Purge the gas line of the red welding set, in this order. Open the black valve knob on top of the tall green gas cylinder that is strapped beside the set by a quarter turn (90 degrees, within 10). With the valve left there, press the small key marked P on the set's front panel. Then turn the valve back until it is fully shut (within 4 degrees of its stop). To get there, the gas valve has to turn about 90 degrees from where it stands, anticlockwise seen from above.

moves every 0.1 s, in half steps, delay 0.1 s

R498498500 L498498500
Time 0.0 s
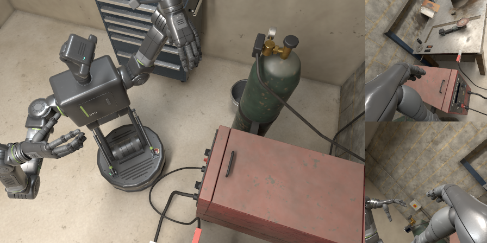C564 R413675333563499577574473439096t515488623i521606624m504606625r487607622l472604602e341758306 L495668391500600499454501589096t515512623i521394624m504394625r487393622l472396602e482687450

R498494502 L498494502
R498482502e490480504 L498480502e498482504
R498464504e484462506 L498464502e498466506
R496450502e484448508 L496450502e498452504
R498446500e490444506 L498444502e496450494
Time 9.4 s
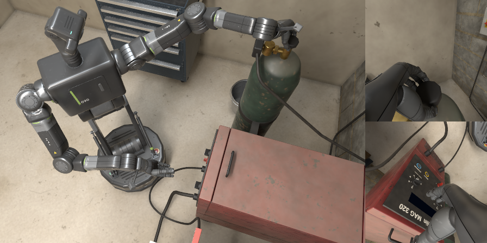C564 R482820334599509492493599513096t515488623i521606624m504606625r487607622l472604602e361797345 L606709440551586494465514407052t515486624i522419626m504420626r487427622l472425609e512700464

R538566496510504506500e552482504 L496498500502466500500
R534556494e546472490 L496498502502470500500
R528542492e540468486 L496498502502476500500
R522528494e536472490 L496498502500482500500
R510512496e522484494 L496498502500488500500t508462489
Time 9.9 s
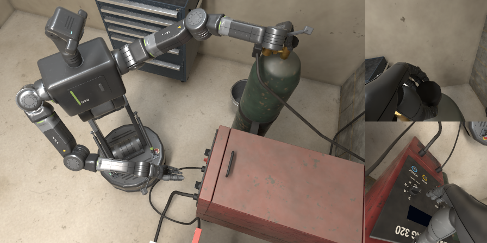C564 R492837332599513490489597522096t515488623i521606624m504606625r487607622l472604602e373792346 L606709440551586508491515402052t515486624i521419626m504420626r487427622l472425609e513695449

hold
hold
L496498504
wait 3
R496496502
hold
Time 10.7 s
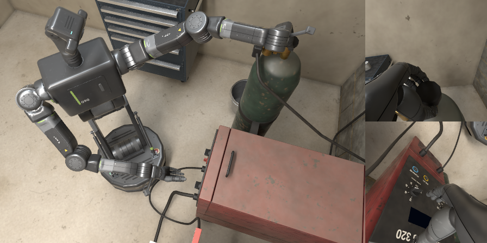C564 R494839332599514490489597522096t515488623i521606624m504606625r487607622l472604602e375790345 L606709440551586510495515401052t515486624i521419626m504420626r487427622l472425609e513695446

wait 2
L496496504t504480497i499512499m500507499
Lt500499500i500500501m500501500
L496494502t500501500i500499500m500499500r500499500l500499500
R498496502 L494488502t501501500i500498500m500498500r500498500l500498500
L490476504t501500500i500497500m500497500r500497500l500497500
L482464506t501501500i500497500m500497500r500496500l500496500
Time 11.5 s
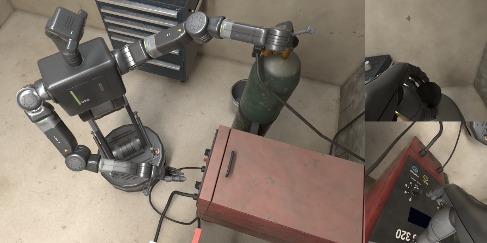C564 R494839332599514490489597522096t515488623i521606624m504606625r487607622l472604602e375790345 L606709440551586511496515401057t514490624i521418626m504419626r487426622l472424609e513694445

L460458514t501508500i500492500m500492500r500487500l500488500
L440460522500502500500t501514499i500488499m500488499r500484500l500484498
L420470534500508500500t500515499i500484499m500484499r500483500l500483496
L410482538500516500500t500515499i500484498m500483500r500482500l500486494
R498498502 L414494534500518500500t500511499m500488500r500484500l500489495e476526610
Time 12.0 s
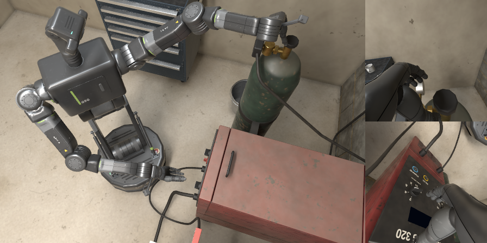C564 R494839332599514490489597522096t515488623i521606624m504606625r487607622l472604602e375791345 L595700444551585510494515401082t515502624i521404626m504405625r487409622l472406608e510692458

L424502526500518500500t500506499e466508590
L428508524500518502500e458500582
L424514526500518502500e452508584
L420520530500520502500e444506582
L426526530500518502500e434498576
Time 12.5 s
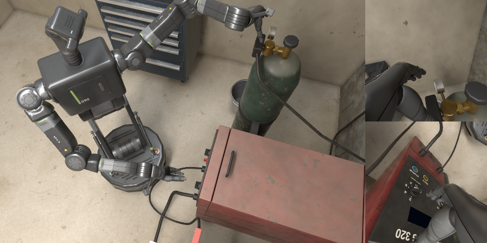C564 R494839332599514490489597522096t515488623i521606624m504606625r487607622l472604602e375790345 L575701451553585501478515404096t515512623i521394624m504394625r487393622l472397603e501696484

L434530526500514502500e430488564
L446530520500510502500e438486548
L458526514500508502500e446486536
L476518506500506502500e466492522
hold
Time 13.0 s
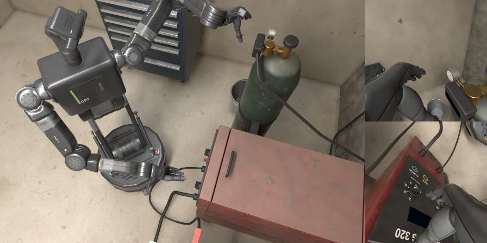C564 R494838332599513490489597522096t515488623i521606624m504606625r487607622l472604602e375791345 L560709458552585495466515407096t515512623i521394624m504394625r487393622l472397603e484693499

L498500498
hold
hold
hold
hold
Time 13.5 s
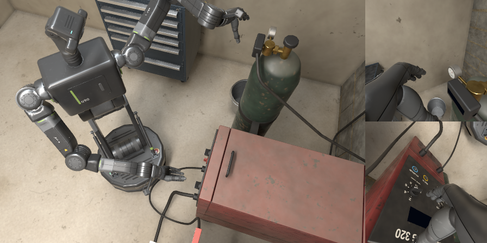C564 R494839332599514490489597522096t515488623i521606624m504606625r487607622l472604602e375790345 L559710458551586494465515408096t515512623i521394624m504394625r487393622l472397603e482693500

L498494496
L500494496
hold
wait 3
Rt511507502i500505498m500502500
Rt543533499i502515493m500510498r499506498l499501499
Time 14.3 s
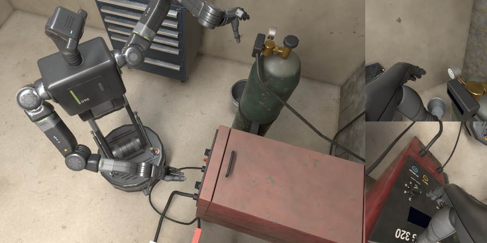C564 R494839332599514490489597522096t515488623i521606624m504606625r487607622l472604602e375790345 L559710458551586494465515408096t515512623i521394624m504394625r487393622l472397603e482693500

Rt560563483i504530481m500524494r498514495l496506496
Rt546586463i505529479m500538482r496528485l492513489
Rt502587452i504525478m500535480r496530480l490515487
Rt484557466m501518488l492513487
Rt484526484i501504496m501507493r499507494
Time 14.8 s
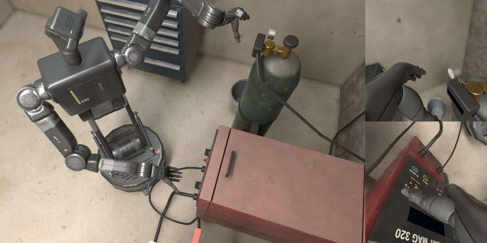C564 R494839332599514490489597522052t578574593i526637604m504644611r484633609l465613596e375790345 L559710458551586494465515408096t515512623i521394624m504394625r487393622l472397603e482693500

Rt493506497i498493507m500499501r500499501l498505495
Rt495491507i491465525m499474515r501481513l498501498
Rt488476512i491434529m499420513r503437517l503469514
Rt478462509i494424519m502400476r506407487l512430504
Rt468455497i498440504m503424455r506422454l516424475
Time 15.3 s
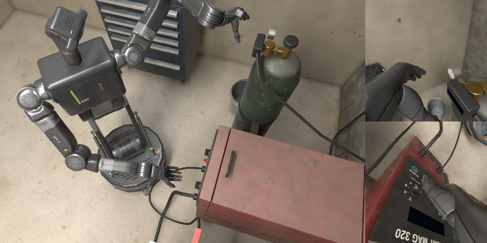C564 R494839332599514490489597522009t556592585i519612621m503619622r484618616l461614594e375790345 L559710458551586494465515408096t515512623i521394624m504394625r487393622l472397603e482693500

Rt474468492i499469497r504461449l510451459
Rt483480493m501495484l506484469
Rt494494496i500496499m500499494l504499489
Rt497496499i501496499m500500496r500500497l502500495
R498502498i501496499l500501496 L498502498
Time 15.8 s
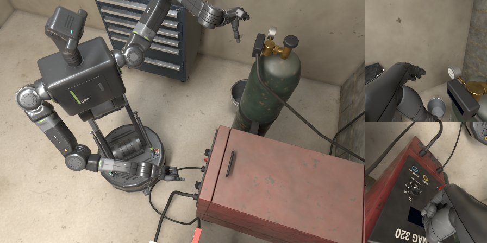C564 R494838332599514490489597522000t523547581i516553626m506543577r490540568l477538564e375790345 L559710458551586494465515408096t515512623i521394624m504394625r487393622l472397603e482693500

R498510498i501496499e504510500 L498508498e506520502
R500520500e504522500 L498518498e512538502
R500530500i500499500e504532500 L498528498e512550500
R500536500e502540500 L498536498e510554500
R498546498e502546500 L498544498e510560500
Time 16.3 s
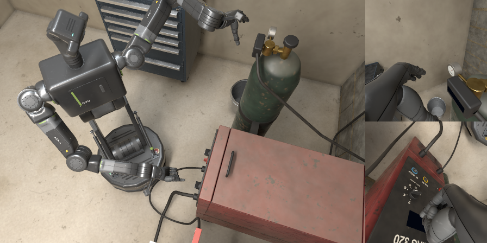C564 R494843332599514490489597522000t521545581i518548625m506543574r490541566l477539560e375794345 L559714458551586494465515408096t515512623i521394624m504394625r487393622l472397603e484699500

R498554498e504548502 L498552496e510564500
R498556498e504548502 L498552496e510562500
R498548500e504548502 L500546496e508556498
R498540498e502546498 L498538496e504550498
R498540498e502546496 L498538496502500500500e504548496
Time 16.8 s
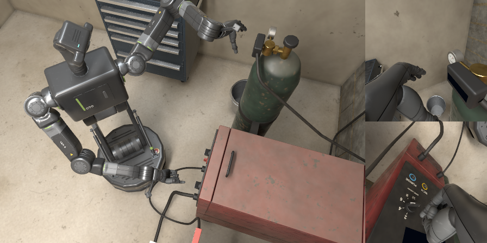C564 R494856332599514490489597522000t521545580i517548625m506543574r490541566l477539560e375807345 L559727458551586494464515408096t515512623i521394624m504394625r487393622l472397603e486714500

R498542498e502546496 L498540496e504550496
R498542498e502548498 L500540496e504552496
R500540498502500500500e502548496 L500538498e502550496
R500542500e502550496 L498540498e502550496
R500542500e502550494 L498540496e500550496
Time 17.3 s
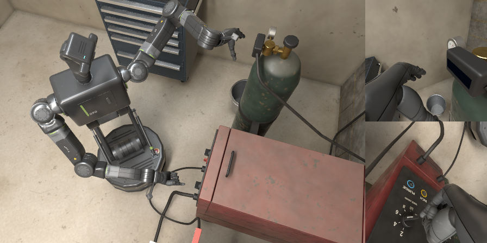C564 R493867332599514490489597522000t521545580i517548625m506543574r490541566l477539560e375819344 L559738458551586494464515408096t515512623i521394624m504394625r487393622l472397603e487727500

R498544498e500552496 L498542496e502552496
R498542498e500550496 L500540496e500550496
R498540500e500550496 L500538496e500548494
R500538498e500550494 L498536498e500546494
R498542498e500552494 L498540498e500548494
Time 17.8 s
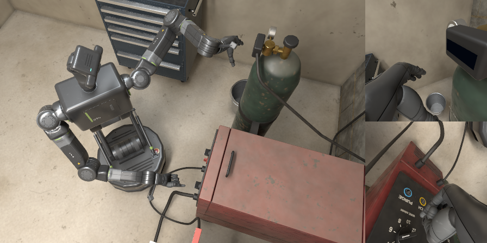C564 R494878333599514490489597522000t521545580i517548625m506543574r490541566l477539560e374832343 L559749457551586494464515408096t515512623i521394624m504394625r487393622l472397603e487740499

R498544498e502554494 L498542498e500550494
R498544500e500554496 L498542496e500552494
R500536500500500500500e502554494 L498536496e500548492
R500538498e502556494 L498538498e498550492
R500540498e502558494 L498538498e498552492
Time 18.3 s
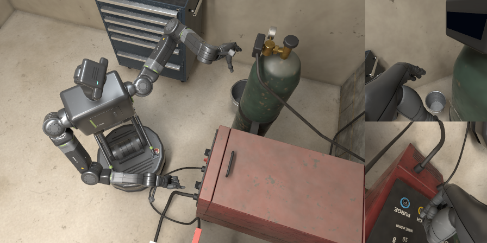C564 R493890333599514490489597522000t521545580i517548625m506543574r490541566l477539560e374846341 L559760457551586494464515408096t515512623i521394624m504394625r487393622l472397603e487753497

R498542500e500560494 L498540498e498554492
R500540500e500560494 L498540500e498556492
R500538498e500560494 L498540500e498556492
R500532496e500560494 L496534502e498554490
R498524498e500556494 L496526502e498550490
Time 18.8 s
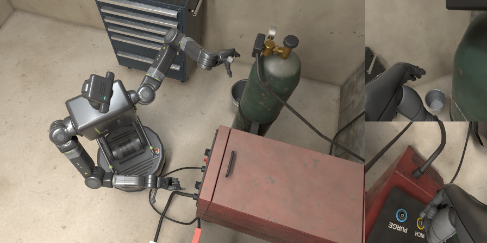C564 R494900333599514490488597522000t521545580i517548625m506543574r490541566l477539560e373861340 L559771457551586494464515408096t515512623i521394624m504394625r487393622l472397603e486767495

R498512498e500540496 L496514502e500536494
R500502498498500498500 L496504502e502520498
hold
L498498500498500500500
hold
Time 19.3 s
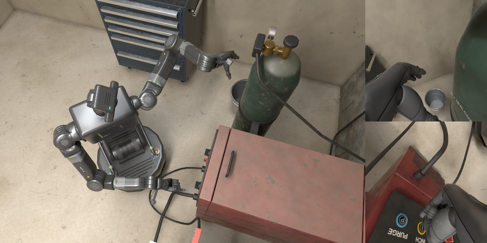C564 R494903332599513490489597521000t521545580i517548625m506543574r490541566l477539560e373870338 L559774458552585494464515408096t515512623i521394624m504394625r487393622l472397603e485774494

hold
L498500498
R508500498
R528504492e532480488
R548506484e554464476
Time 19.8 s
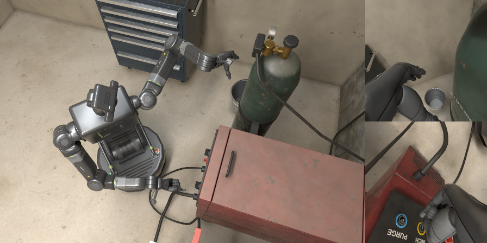C564 R495904332599513490489597522000t521545580i517548625m506543574r490541566l477539560e374870339 L559775458551586494464515408096t515512623i521394624m504394625r487393622l472397603e486775494

R558508478500500502500e566452472
R556506480e568448476
R548502482e560450484
R536500486e548458492
R524498490e536470498
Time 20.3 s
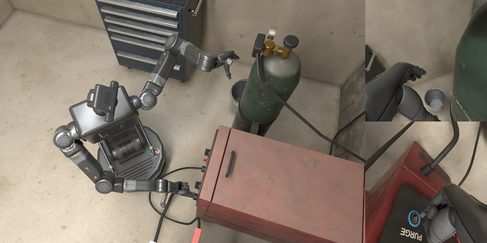C564 R509905327599514490489597521000t521545580i517548625m506543574r490541566l477539560e388858333 L559775458551586494464515408096t515512623i521394624m504394625r487393622l472397603e486775494

R518498494e528478500
R514500494e524482502
R514498496e522484504
Re514490504
hold
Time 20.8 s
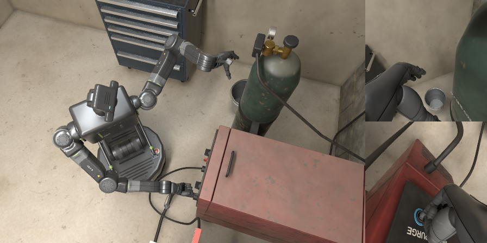C564 R513906326598515490488597522000t521545580i517547624m506543574r490541566l477539560e395853332 L559775458551586494464515408096t515512623i521394624m504394625r487393622l472397603e486775494

hold
hold
R508496496
R510496494e516488502
Ri499502501e516486502
Ri499503501
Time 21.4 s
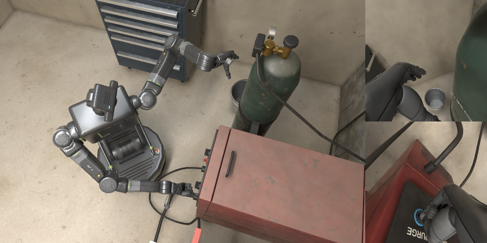C564 R513906326598515490487597522000t521544580i517546624m506543574r490541566l477539560e396852332 L559774458552585494464515408096t515512623i521394624m504394625r487393622l472397603e486775494

hold
Ri499503501
hold
R498492498500502498500i499504501e496498490
R472490508e468502466
R442486520e438512456
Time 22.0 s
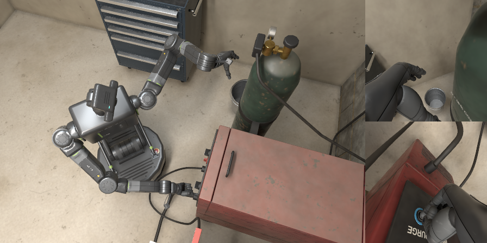C564 R512905326598514489488597522000t521544580i517549625m506543574r490541566l477539560e395851331 L559775458551586494464515408096t515512623i521394624m504394625r487393622l472397603e486775494

R418474526i500501501
R414462530
R418454528i500501500
R428450526i500499500 L500498500
R438452520i500498500
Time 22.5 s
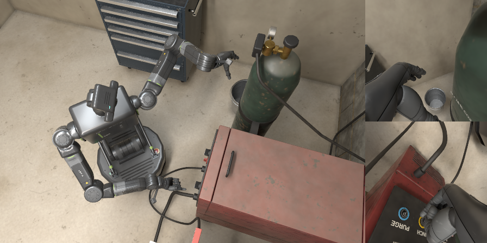C564 R493897332598514489488597522000t521544580i517549625m506543574r490541566l477539560e376855321 L559775458551586494464515408096t515512623i521394624m504394625r487393622l472397603e486775494

R448456516
R456460514i500499500 L498498500
R470472510
R486486504
hold
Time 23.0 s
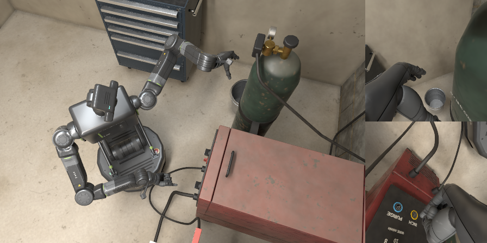C564 R482888336598514489488597522000t521544580i517547624m506543574r490541566l477539560e365856317 L559775458551586494464515408096t515512623i521394624m504394625r487393622l472397603e486775494

R500498500
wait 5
R500500498
hold
hold
hold
R498494500 L496494500
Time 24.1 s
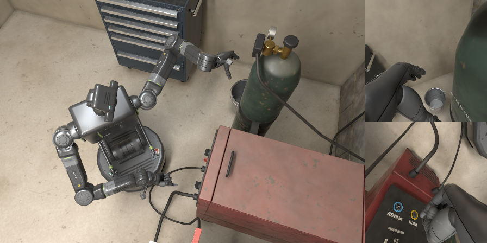C564 R482888336598514489488597522000t521544580i517547624m506543574r490541566l477539560e365856317 L559775458551586494464515408096t515512623i521394624m504394625r487393622l472397603e486775494

R498486500e500494506 L496488502e504496502
R498476498e498488516 L496478502e508490504
R500466500e496478524 L496468504e510478508
R498460502e496468528 L496460504500500498500e508464508
R498452500498500500500e496458528 L496452502e506452510
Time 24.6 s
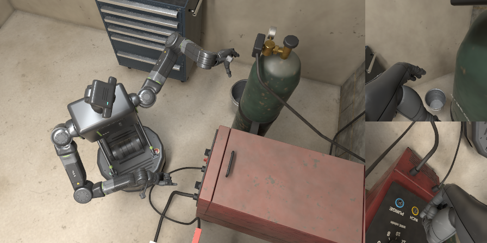C564 R482882336598514489489597522000t521544580i517548624m506543574r490541566l477539560e364853319 L559770459552585494464515408096t515512623i521394624m504394625r487393622l472397603e487772495

R498446500e496454526 L496446498e504444508
R498446500e498454522 L498444498e504442506
R500452500e498454520 L498450498e504446506
R500454498e498452518 L500452498e504448506
R500454498e498452516 L498454498e504448506
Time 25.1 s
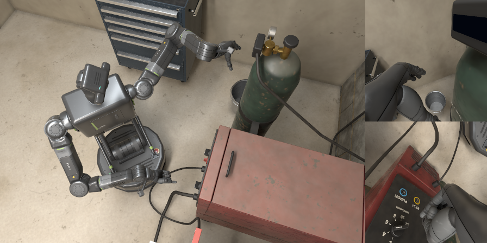C564 R482869336598514489488597521000t521544580i517548624m506543574r490541566l477539560e363842325 L558757459552585494464515408096t515512623i521394624m504394625r487393622l472397603e488758497

R498458500e498454516 L498456498e502450506
R498458498e498454516 L498456498e502452506
R498456498e498452514 L500454496e504450504
R498456498e500452514 L500456496e504452504
R498458500e500454514 L498456496e502452504
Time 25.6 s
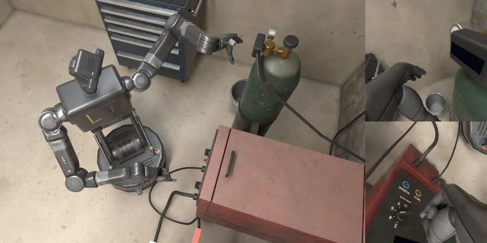C564 R482858336598514489489597521000t521544580i517548624m506543574r490541566l477539560e362829329 L558745459552585494464515408096t515512623i521394624m504394625r487393622l472397603e489745498

R500458500e500454514 L498454498e502452504
R500456500e500454512 L498454496e502452502
R500458498e500456512 L500456496e502454502
R498458498e500456512 L500456496e502454502
R498458498e500456512 L500454496e502452502
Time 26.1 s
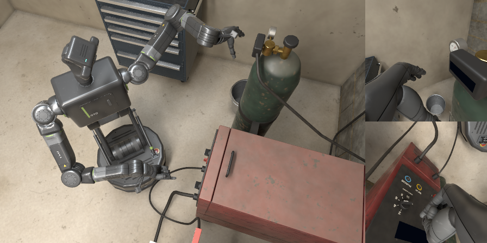C564 R482847336598514489488597521000t521544580i517548624m506543574r490541566l477539560e362817332 L559734459552585494464515408096t515512623i521394624m504394625r487393622l472397603e489732499

R498456498502500500500e502454510 L498454496e502452502
R500458498e502456510 L498456496e502454502
R500460498e502458510 L498458496e502456502
R498460498e502458510 L500456496e502456500
R498458498e500458508 L500454496e504454500
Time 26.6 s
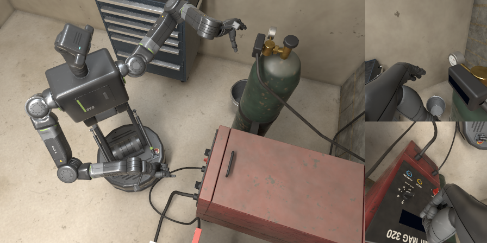C564 R482836336598514489488597522000t521544580i517548624m506543574r490541566l477539560e362806335 L559723459552585494465515408096t515512623i521394624m504394625r487393622l472397603e490720500

R498456498e502458508 L498454496e502454500
R498458498e502460508 L498456496e502454500
R498462498e502462510 L498460496e502458500
R500466500e504464512 L500464496e502460500
R500474500e504470510 L498472496502500500500e502466502
